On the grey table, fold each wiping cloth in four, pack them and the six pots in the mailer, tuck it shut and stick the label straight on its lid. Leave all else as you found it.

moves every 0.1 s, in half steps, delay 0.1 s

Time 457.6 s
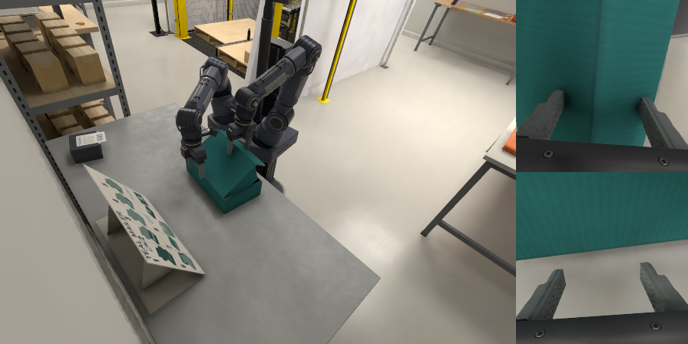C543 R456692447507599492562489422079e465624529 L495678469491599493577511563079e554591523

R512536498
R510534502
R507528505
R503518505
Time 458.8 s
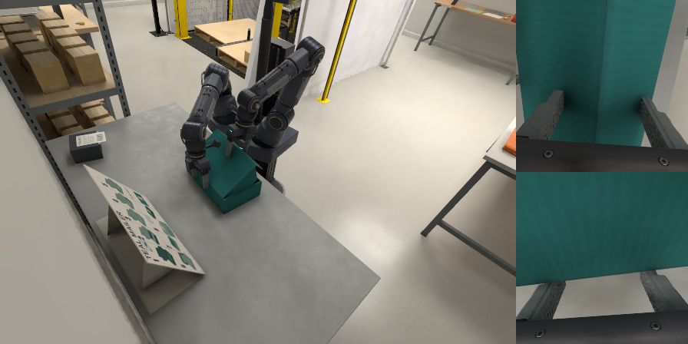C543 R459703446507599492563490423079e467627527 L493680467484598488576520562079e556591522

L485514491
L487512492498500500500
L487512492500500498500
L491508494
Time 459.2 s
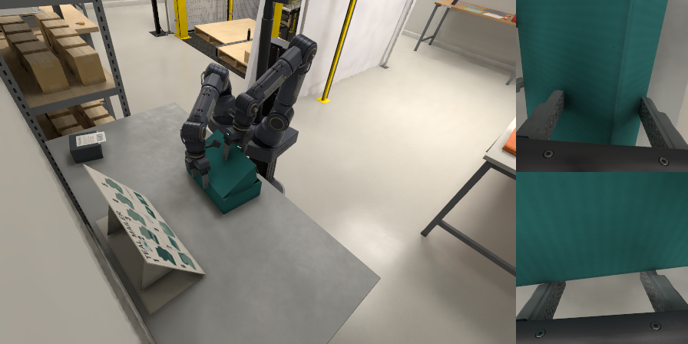C543 R459703446507599492563490423079e467627527 L490683465484598487576521562079e548590523

hold
hold
hold
L500506502495500503500
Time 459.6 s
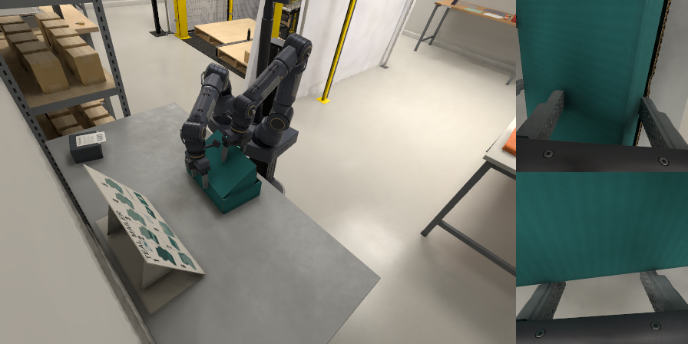C543 R459703446507599492563490423079e467627527 L489684464485598488576520562079e544590523

L501512504495500505500
L503514505495500507500
R499498504500500500500 L503516505495500507500
L503518505495500507500
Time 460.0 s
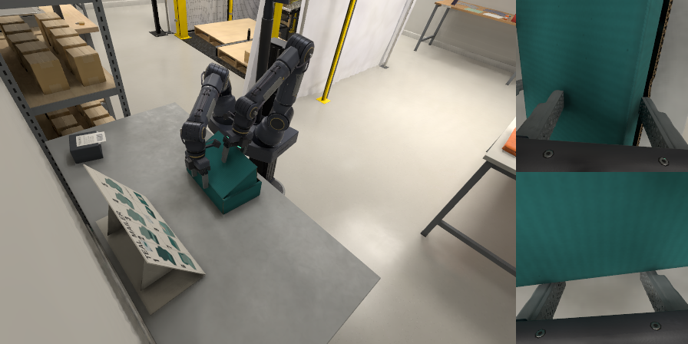C543 R459703446506599492563490423079e467627527 L489687465481597485575524561080e546590523

L503518505495500505500
L503518505495500505500
L503516505495500505500
L501510504
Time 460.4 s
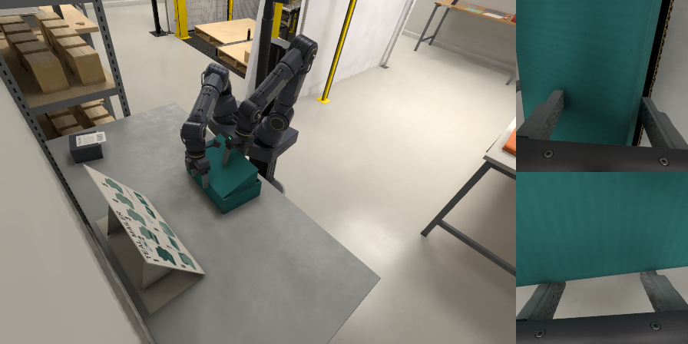C543 R459703446506599492563490423079e467627527 L490690465476595480574531560080e550590523

hold
L501502504
hold
L501502504503498496500
L502504502511498486500
L501508504518500477500
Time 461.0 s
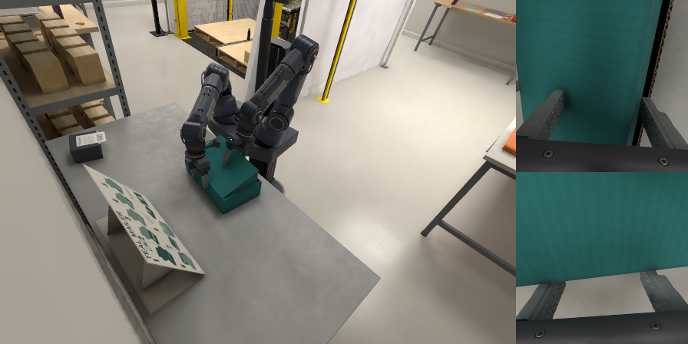C543 R459703446506599492563490423079e467627527 L490691465475595480574532560080e551590523

L503512505523500471500e394502502
L503514507523498471500e392506502
L501510504515498480500e425508500
R504498503 Le462506498
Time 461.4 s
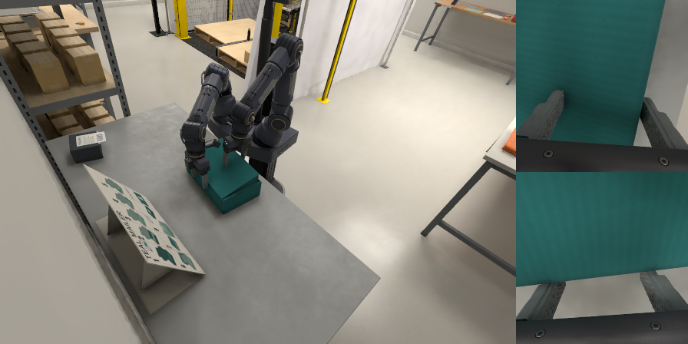C543 R458703446506599492563490423079e467627527 L491692466491599493577511563079e534590523

R502498502500500500500 L502498502500500500500
L500496502498500502500
hold
hold
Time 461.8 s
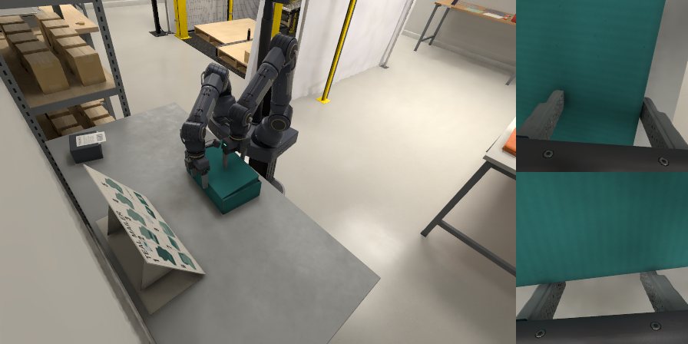C543 R458703446506599492563490423079e467627527 L491693466493600495577509563079e531591524

hold
L505502507505500493500
L510506512513500486500e449508502
L512508514517500481500e424514503
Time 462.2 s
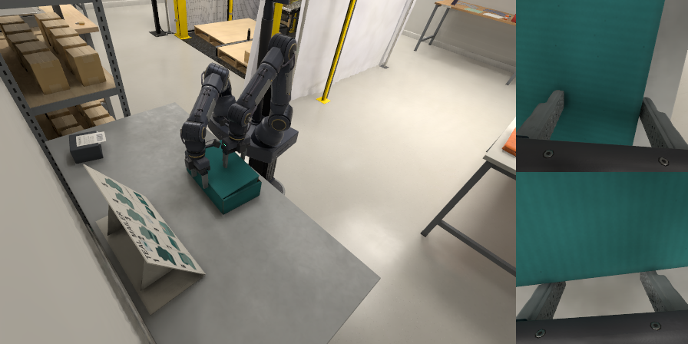C543 R459703446506599492563490423079e467627527 L491693466496600497578505563079e530591524

L508510512518500479500e421518501
Le448516497
L503504505505500495500
L503500505
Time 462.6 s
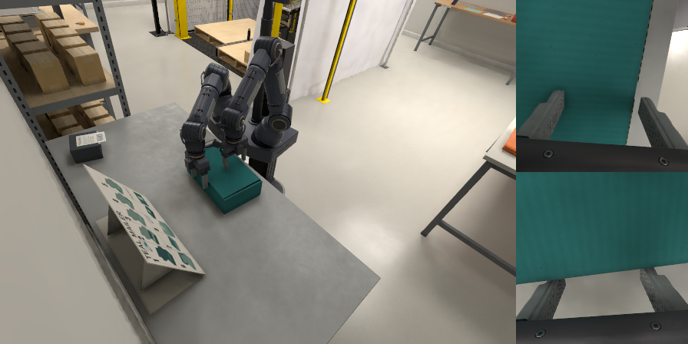C543 R459703446506599492563490423079e467627527 L493694467507600506577491563079e517594524

L503500505500500498500
hold
hold
L503504505503500494500
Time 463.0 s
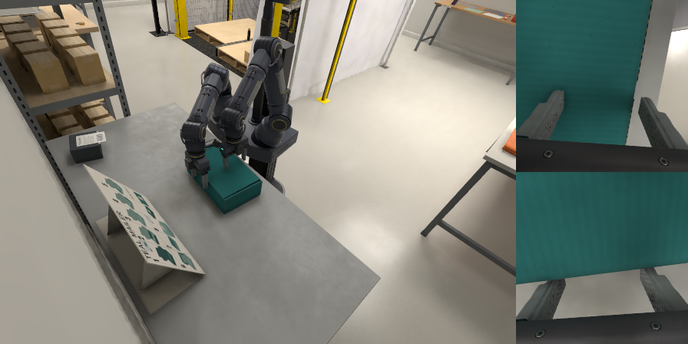C543 R459703446506599492563490423079e467627527 L493694468507600506577490563079e517594524

L503506505508500491500
L503508505510500489500
L503508505508500489500e461516493
hold
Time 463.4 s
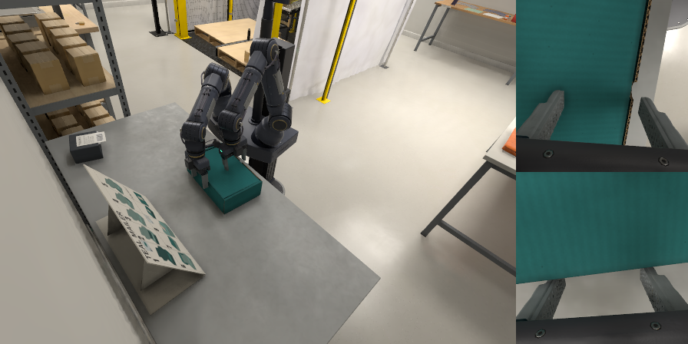C543 R459703446506599492563490423079e467627527 L493695468512599511577484562079e513595523

hold
hold
R496456501500500500497 L502498502500500502500
R490416500 L502490500499500508500
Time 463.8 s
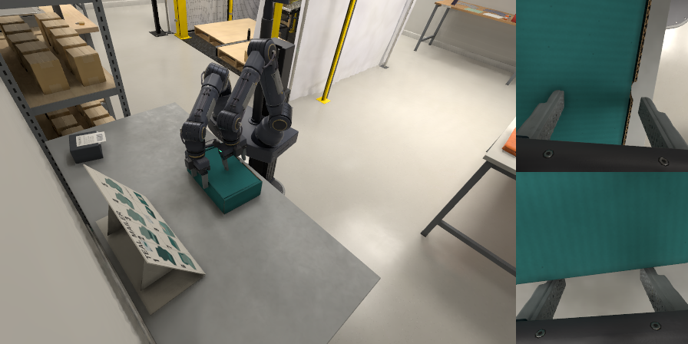C543 R459703446506599492563490423079e467627527 L493695468513599511577483562079e511596523

R485408506498506502500 L500482498496500511500
R481430515497514506497 L501478496494498513500
R471446530497522508500 L501480494494498513500
R460454544496528510497 L503482494494500513500
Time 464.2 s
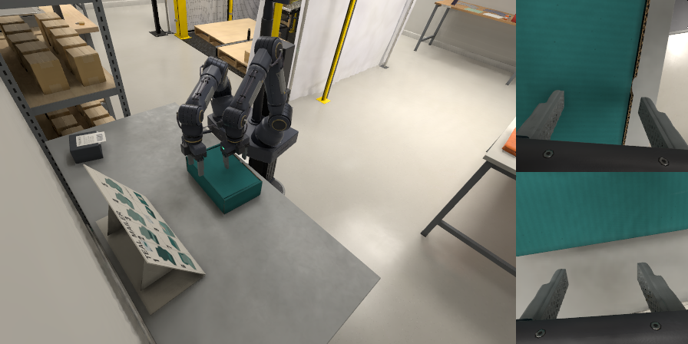C543 R455686448503599490558490419073e465622530 L493692467504600507577492563079e517594524

R445460560494532511500e517442554 L503482494496500513500
R438464569494534511497 L505484497496500513500
R433470574494534511500 L511486496497498516500
R433478572494532511497 L515488496497498516500
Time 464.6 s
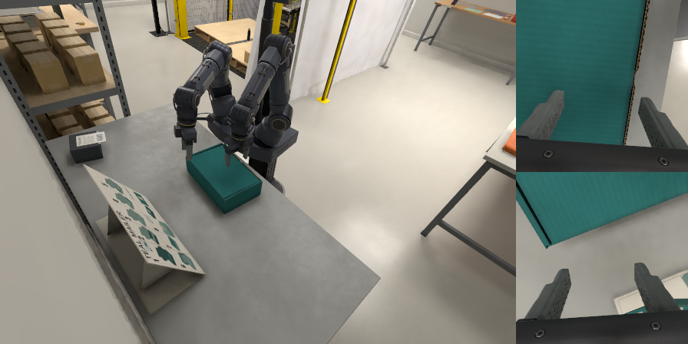C543 R443678460493599486538490408067e468610541 L494689465494600504577502563079e526591524

R436484564492532513500 L521488495499500516500
R439490559490532512497e515474543 L527488496499500516500
R447494550488530510500e516478537 L531490495500498514500
R447494548486530510497e512480537 L534490493500498514500
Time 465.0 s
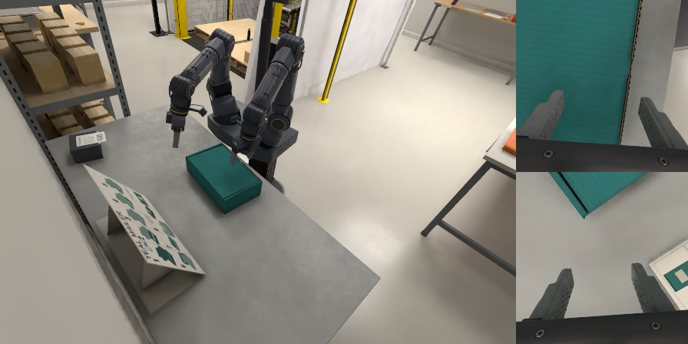C543 R430675473482597483517486402061e470602553 L499686464483598504576511564079e538590523

R446494546484530510500e510480536 L534488492500500514500
R448494544482530509497e512484535 L534490492500500514500
R450494544482530509500e515486531 L534490492499498516500e568510493
R452494545484528510497e516490527 L532490489499498516500
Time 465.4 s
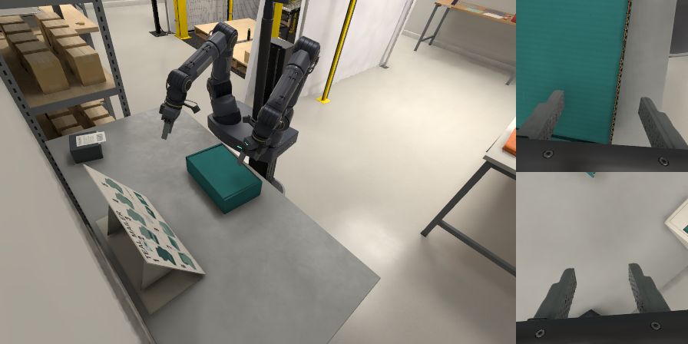C543 R419674482471593476496474403055e472598561 L506685462472596503574519564079e553591521

R450494542484528510500e517494521 L529490487500500512500
R448496544482530509497 L527488482500500510500
R448496544482530509500 L525488482501500508500
R448494542484528510497 L525488482503502507500
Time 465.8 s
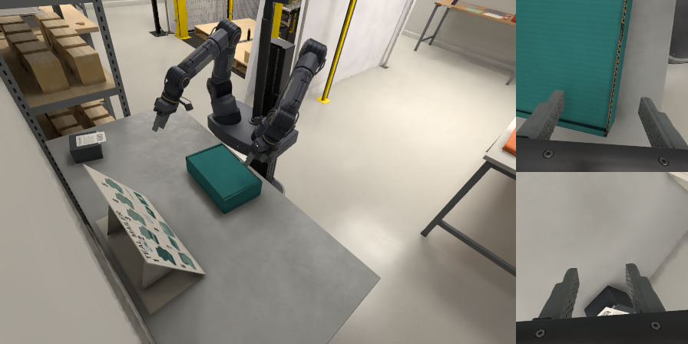C543 R408673490460587472478461410049e475596566 L512683458463593503572526565079e559592521

R448496542484528510500 L526488480503502505500
R449496540482528509497 L526490478503502505500
R445498539478528509500 L526490478503502505500
R443502537474524508497e505502497 L526488478503502505500
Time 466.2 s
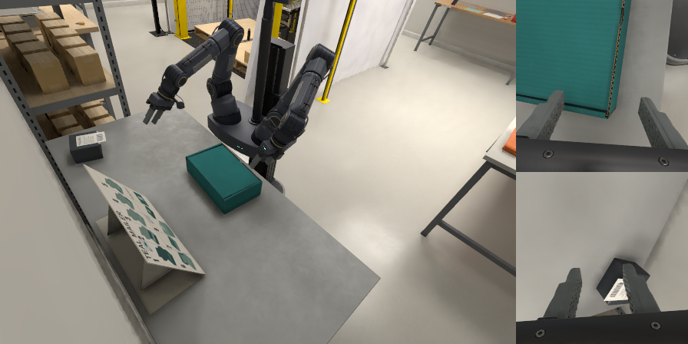C543 R397673499449581471464449422043e478596568 L518681453459591506572527564079e567595517

R439510534472522508500 L526488476503500505500
R438514530475522506497 L524488476501500506500
R436518528473522506500 L525488474501502506500
R435522526473522506497 L525488472503502505500
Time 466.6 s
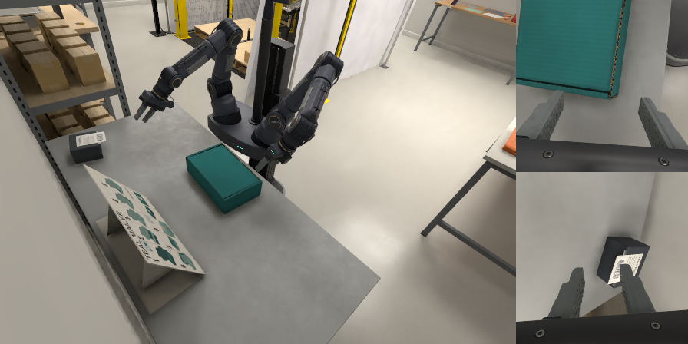C543 R384675505440572466455434440037e476596566 L523678448456589508571529564079e575599512

R433528525472522508500 L525488470503502505500
R431530523472522508497 L523488469503502505500
R430530521473522506500 L523488469503502507500
R434530519475520506500 L521490469503502505500
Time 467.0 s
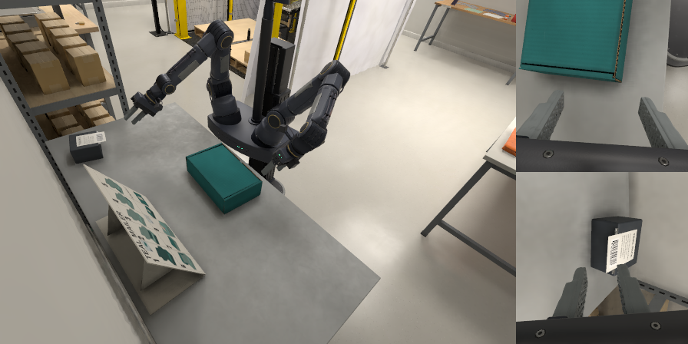C543 R370681509431562463450422463031e467597562 L528676441453587511571530564079e582605506

R459518513483512503500 L513494482
hold
hold
hold
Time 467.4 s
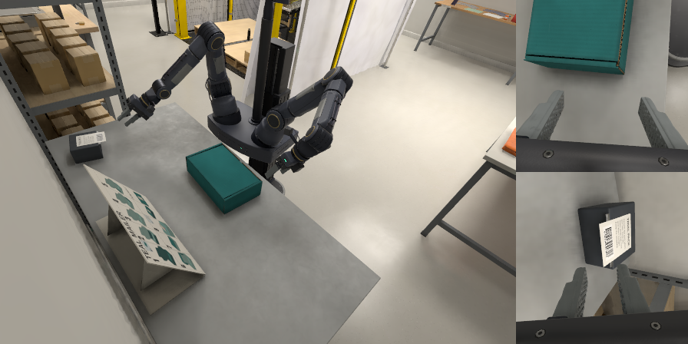C543 R363685511427557462449418475031e458599559 L531675437451586513571530564079e585609502

R489516496496500511500 L500498502
R475530492490500523500
R469536491487500528500e456538446
R471532491485500528500e457544444
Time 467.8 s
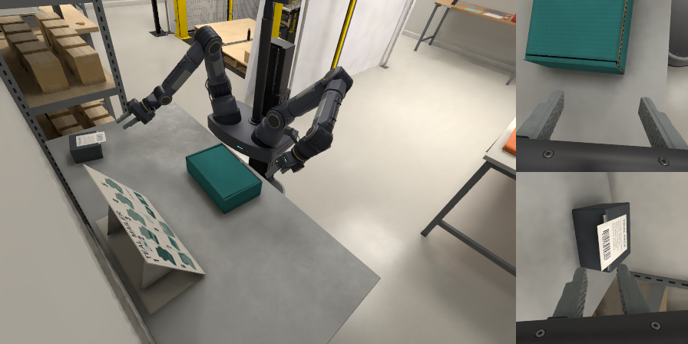C543 R359689510421547460458412478031e455602554 L531675437451586513571530564079e585609502

R469530491485498528500e462556437
R468528486485498526500e467564434
R466526484485500528500e467574432
R464524484485500526500e468578436
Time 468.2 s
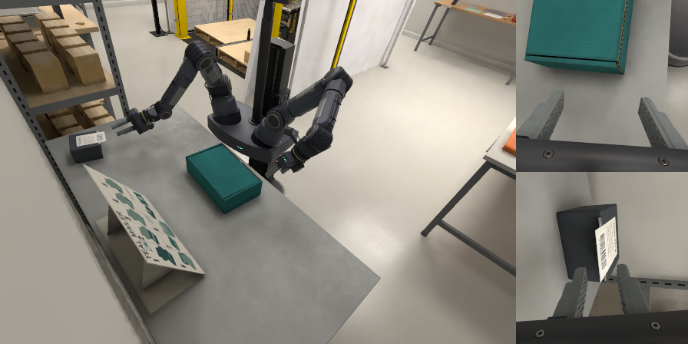C543 R353695507414526456477404488031e447613541 L531675437451586513571530564079e585609502

R464520484488500524500e470574448
R466512484490500521500e474562461
R468506486494500513500e480544476
R471502489495498507500 L500498502500500502500
